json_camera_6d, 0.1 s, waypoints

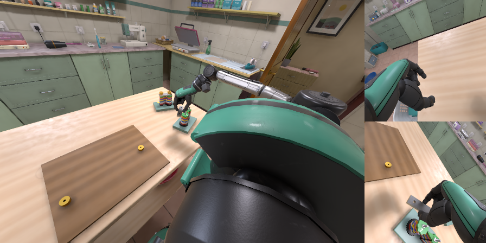R -7 -60 616, -13 77 63, -98 -19 3, 8, tips 15 32 124, 15 65 125, 7 44 64, -10 43 57, -22 41 52. L -607 244 57, 1 61 79, 87 39 -31, 31, tips 15 -15 124, 15 -79 125, 6 -44 74, -10 -40 66, -21 -39 60. Base. Head -61 36. Camera 1297, 12 -77 -63
{"right": {"position": [-0.007, -0.060, 0.616], "rotation": [-0.141, 0.613, -0.777, -0.982, -0.187, 0.031], "gripper": 0.008, "thumb": [0.015, 0.032, 0.124], "index": [0.015, 0.065, 0.125], "middle": [0.007, 0.044, 0.064], "ring": [-0.010, 0.043, 0.057], "little": [-0.022, 0.041, 0.052]}, "left": {"position": [-0.607, 0.244, 0.057], "rotation": [0.499, -0.690, 0.523, 0.866, 0.392, -0.309], "gripper": 0.031, "thumb": [0.015, -0.015, 0.124], "index": [0.015, -0.079, 0.125], "middle": [0.006, -0.044, 0.074], "ring": [-0.010, -0.040, 0.066], "little": [-0.021, -0.039, 0.060]}, "base": [0.000, 0.000, 0.000], "head": [-1.063, 0.624]}

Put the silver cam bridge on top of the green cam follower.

{"right": {"position": [0.011, -0.076, 0.638], "rotation": [-0.264, 0.592, -0.762, -0.957, -0.262, 0.128], "gripper": 0.000, "thumb": [0.016, 0.038, 0.122], "index": [0.016, 0.059, 0.123], "middle": [0.007, 0.044, 0.064], "ring": [-0.010, 0.043, 0.057], "little": [-0.021, 0.040, 0.052]}, "left": {"position": [-0.607, 0.245, 0.058], "rotation": [0.499, -0.690, 0.524, 0.866, 0.391, -0.310], "gripper": 0.032, "thumb": [0.015, -0.015, 0.124], "index": [0.015, -0.079, 0.126], "middle": [0.006, -0.044, 0.074], "ring": [-0.010, -0.040, 0.066], "little": [-0.021, -0.039, 0.059]}, "base": [0.000, 0.000, 0.000], "head": [-1.060, 0.623]}
